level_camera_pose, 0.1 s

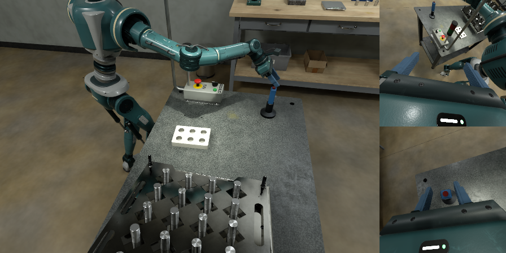R 385 624 961, 63 75 -20, -30 0 -95, 52. L -214 339 1540, 42 61 -67, -79 -12 -60, 110. Base. Camera 827, -3 68 73, 100 5 0
R596656490563575480470500405052 L447585635542561433421488440110 B500500500

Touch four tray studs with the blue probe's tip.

R597663490564574480470500405052
